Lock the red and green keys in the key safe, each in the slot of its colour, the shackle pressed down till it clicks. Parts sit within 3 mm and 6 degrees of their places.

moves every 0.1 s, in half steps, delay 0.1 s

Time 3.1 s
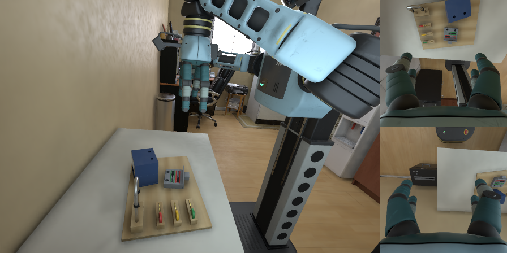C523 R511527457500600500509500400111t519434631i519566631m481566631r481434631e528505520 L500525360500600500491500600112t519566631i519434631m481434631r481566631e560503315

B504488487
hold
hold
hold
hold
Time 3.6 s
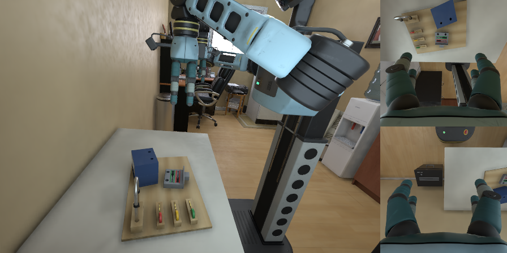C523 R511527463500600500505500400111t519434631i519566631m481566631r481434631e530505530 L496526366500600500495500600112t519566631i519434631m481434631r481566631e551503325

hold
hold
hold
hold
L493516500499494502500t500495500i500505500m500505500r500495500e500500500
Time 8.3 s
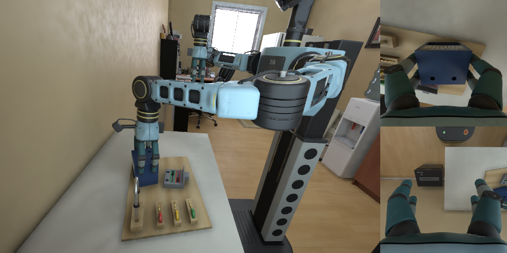C523 R511527464500600500505500400111t519434631i519566631m481566631r481434631e530505530 L472580366494600497462500592081t519548631i519451631m481451631r481548631e544517333

Lt500476499i500535497m500535497r500465497
Lt500476499i500536497m500536497r500464497
hold
Li500536496r500465496
L502494501
L502486501
L502480501
L502472501
L503470502500494500500
L503472502500486500500
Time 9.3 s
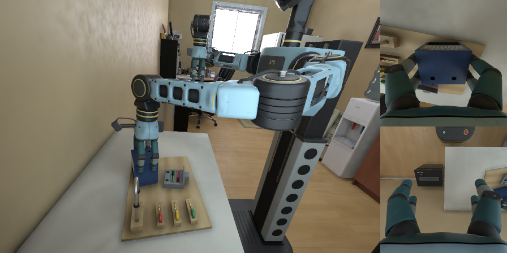C523 R510527464501600500505500400111t519434631i519566631m481566631r481434631e530505530 L472578366494600497462500592080t519547631i519452631m481452632r481548632e544517333

L504472505500474500500
L501476506499460502500
L500480507499450502500
L502486508500442500500
L502488508500438500500
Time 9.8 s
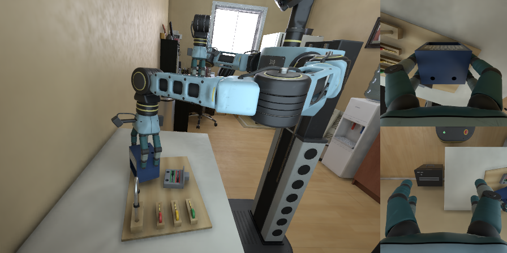C523 R510527464500600500505500400111t519434631i519566631m481566631r481434631e530505530 L471575367494600496442500581080t519547631i519452631m481452632r481548632e543516334

L501488510500438500500
L501488510500438500500
L501488513500438500500
L501488513500436500500
L501490513500436500500
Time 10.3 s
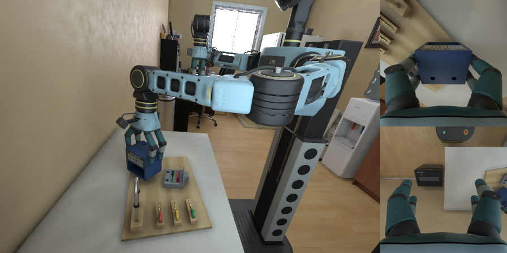C523 R510527464500600500505500400111t519434631i519566631m481566631r481434631e530505530 L471574368497600494413500549080t519547631i519452631m481452632r481548632e541516336

L500490512500436500500
L500492512500438500500
L500492512500438500500
L501492513500436500500
L501492513500436500500
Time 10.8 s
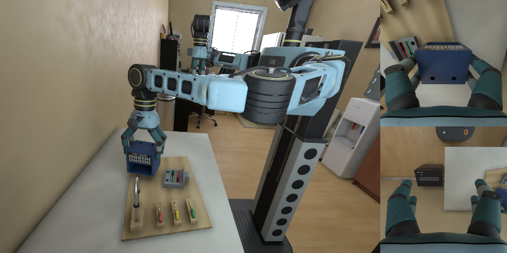C523 R510527464500600500505500400111t519434631i519566631m481566631r481434631e530505530 L470574370500600494400500507080t519547631i519452631m481452632r481548632e539517339

L501490513499436502500
L500492512499436502500
L500492512500438500500
L500492512500438500500
L500494512500436500500
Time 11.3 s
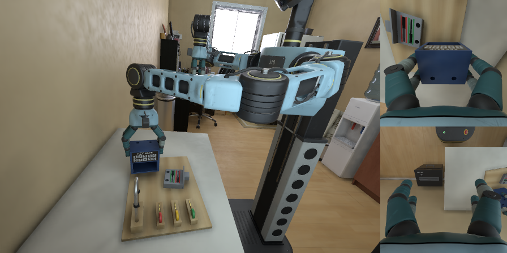C523 R510527464500600500505500400111t519434631i519566631m481566631r481434631e530505530 L470573372502600494407500463080t519547631i519452631m481452632r481548632e538517341

L501494513500436500500
L501494513500436500500
L501494510500436500500
L500494512500438500500
L501496510500438500500
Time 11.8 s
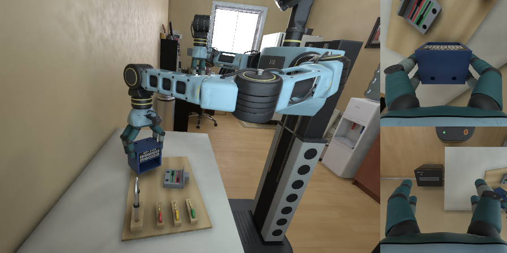C523 R510527464500600500505500400111t519434631i519566631m481566631r481434631e530505530 L469574374505600496432500427080t519547631i519452631m481452632r481548632e536518344

L503496511500438500500
L501496510500438500500
L502496508500438500500
L502496508500442500500
L503496507500448500500
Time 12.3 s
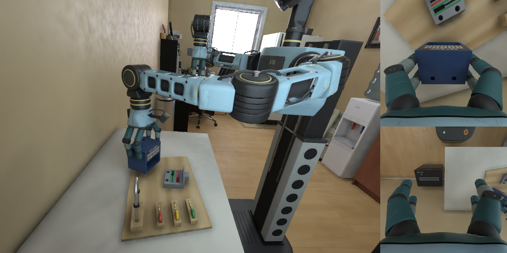C523 R510527464500600500505500400111t519434631i519566631m481566631r481434631e530505530 L469575376507600498469500405080t519547631i519452631m481452632r481548632e536519345

L503496507500456500500
L502496504500464500500
L502496504500470500500
L503496502499478502500
L503496502499484502500
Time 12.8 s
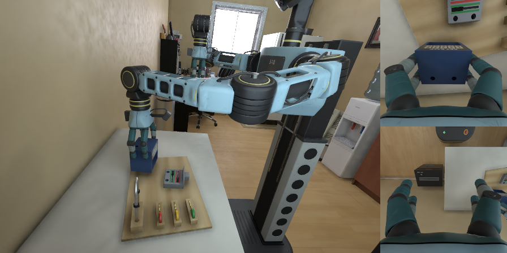C523 R510527464500600500505500400111t519434631i519566631m481566631r481434631e530505530 L469575377507600500495500400080t519547631i519452631m481452632r481548632e535520346

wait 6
L504490500
hold
hold
hold
L504498500
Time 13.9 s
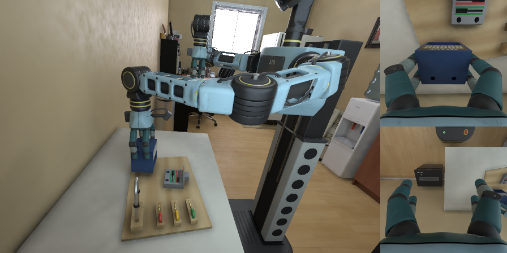C523 R510527464500600500505500400111t519434631i519566631m481566631r481434631e530505530 L469576377507600500502500400080t519547631i519452631m481452632r481548632e536520346

L504504500
L504508500
L503510499
L503508499
L503508499500498500500
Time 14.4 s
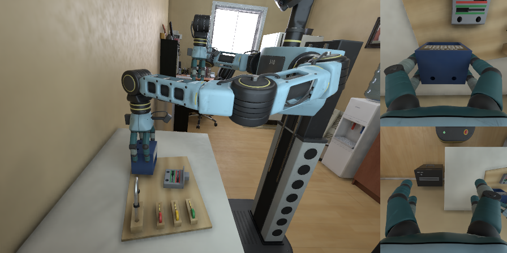C523 R510527464500600500505500400111t519434631i519566631m481566631r481434631e530505530 L469578377507600500502500400080t519547631i519452631m481452632r481548632e536521346

hold
L504498500
L504494500500500500500
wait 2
L503500502t500482500i500527499m500527499r500474499
Lt500494501i500509501m500509501r500491501
